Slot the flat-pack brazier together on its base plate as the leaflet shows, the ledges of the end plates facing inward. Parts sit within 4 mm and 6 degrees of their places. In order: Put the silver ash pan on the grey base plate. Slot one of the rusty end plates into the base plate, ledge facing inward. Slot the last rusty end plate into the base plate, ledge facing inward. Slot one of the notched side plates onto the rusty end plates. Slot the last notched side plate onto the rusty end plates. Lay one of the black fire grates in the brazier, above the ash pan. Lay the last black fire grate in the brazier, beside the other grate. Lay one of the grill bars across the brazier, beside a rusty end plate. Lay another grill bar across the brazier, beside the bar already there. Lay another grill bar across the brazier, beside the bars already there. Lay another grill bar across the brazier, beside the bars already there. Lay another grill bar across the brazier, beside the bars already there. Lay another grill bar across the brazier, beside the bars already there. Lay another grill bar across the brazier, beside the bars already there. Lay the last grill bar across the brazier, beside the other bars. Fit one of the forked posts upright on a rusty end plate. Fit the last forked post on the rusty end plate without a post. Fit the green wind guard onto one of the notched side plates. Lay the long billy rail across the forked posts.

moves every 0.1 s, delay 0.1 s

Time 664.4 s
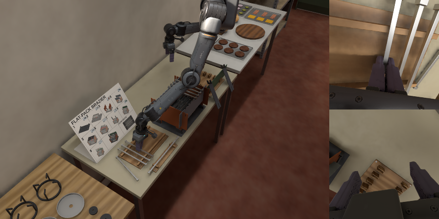C544 R510789690500600500472500596094e597736713 L461841521486597479446474420007e535730553

hold
L500488500
L501474502
L506463506
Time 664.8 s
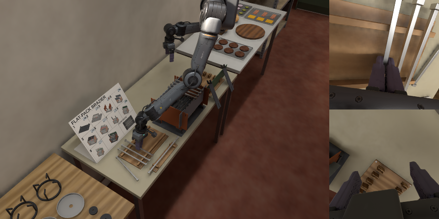C544 R510789690500600500472500596094e597736713 L461838521486597479446474420007e537731552

L510457513
L515457519
L519461524
L523465528
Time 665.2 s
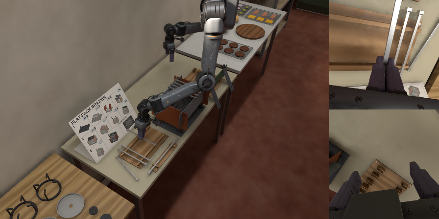C544 R510789690500600500472500596094e597736713 L467819528485597478446474420007e555733551

L525469531
L527472534501499499500
L528475536503499498500
L529477536504500497500
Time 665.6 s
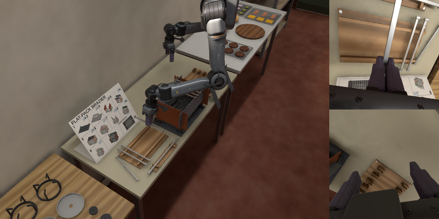C544 R510789690500600500472500596094e597736713 L479805542486597479446475419007e571736557

L529479537504500497500
L530481538504500497500
L530483539505500497500
L530483539505500497500
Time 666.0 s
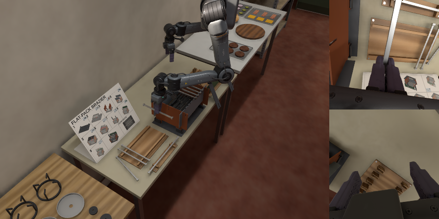C544 R510789690500600500472500596094e597736713 L492795558490598485445482418007e583737573

L531484540504500497500
L531485539504500497500
L531487539504500497500
L531490540504500497500
